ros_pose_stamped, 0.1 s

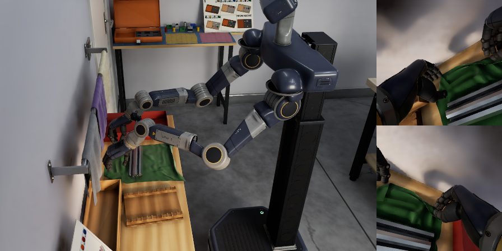R 697 -107 58, 7 15 -99, 99 -14 5, 3, tips 15 38 124, 21 56 126, 4 56 125, -13 57 121, -27 59 109. L 690 56 66, 5 -13 -99, -100 1 -5, 40, tips 15 -19 125, 21 -74 126, 4 -74 126, -12 -75 122, -28 -77 109. Base. Camera 557 1322 1057, -11 -83 -54, -99 12 1
right_pose: {position: {x: 0.6971, y: -0.1069, z: 0.0585}, orientation: {x: -0.752, y: -0.653, z: -0.078, w: 0.033}}
right_gripper: {position: 0.0035}
right_thumb: {thumb_x: 0.0151, thumb_y: 0.0377, thumb_z: 0.1242}
right_index: {index_x: 0.0213, index_y: 0.0561, index_z: 0.1255}
right_middle: {middle_x: 0.0040, middle_y: 0.0563, middle_z: 0.1251}
right_ring: {ring_x: -0.0126, ring_y: 0.0567, ring_z: 0.1212}
right_little: {little_x: -0.0274, little_y: 0.0589, little_z: 0.1095}
left_pose: {position: {x: 0.6902, y: 0.0562, z: 0.0659}, orientation: {x: 0.702, y: -0.708, z: 0.065, w: 0.030}}
left_gripper: {position: 0.0402}
left_thumb: {thumb_x: 0.0151, thumb_y: -0.0191, thumb_z: 0.1248}
left_index: {index_x: 0.0213, index_y: -0.0742, index_z: 0.1257}
left_middle: {middle_x: 0.0041, middle_y: -0.0744, middle_z: 0.1255}
left_ring: {ring_x: -0.0124, ring_y: -0.0748, ring_z: 0.1215}
left_little: {little_x: -0.0276, little_y: -0.0770, little_z: 0.1091}
base: {forward: 0.0000, left: 0.0000, turn_left: 0.000}

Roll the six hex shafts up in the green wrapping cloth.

right_pose: {position: {x: 0.6972, y: -0.1070, z: 0.0584}, orientation: {x: -0.752, y: -0.653, z: -0.078, w: 0.033}}
right_gripper: {position: 0.0037}
right_thumb: {thumb_x: 0.0144, thumb_y: 0.0370, thumb_z: 0.1246}
right_index: {index_x: 0.0208, index_y: 0.0569, index_z: 0.1249}
right_middle: {middle_x: 0.0040, middle_y: 0.0565, middle_z: 0.1252}
right_ring: {ring_x: -0.0126, ring_y: 0.0568, ring_z: 0.1212}
right_little: {little_x: -0.0270, little_y: 0.0592, little_z: 0.1095}
left_pose: {position: {x: 0.7094, y: 0.0488, z: 0.0597}, orientation: {x: 0.702, y: -0.708, z: 0.068, w: 0.034}}
left_gripper: {position: 0.0403}
left_thumb: {thumb_x: 0.0152, thumb_y: -0.0189, thumb_z: 0.1249}
left_index: {index_x: 0.0213, index_y: -0.0738, index_z: 0.1257}
left_middle: {middle_x: 0.0041, middle_y: -0.0745, middle_z: 0.1255}
left_little: {little_x: -0.0277, little_y: -0.0771, little_z: 0.1091}
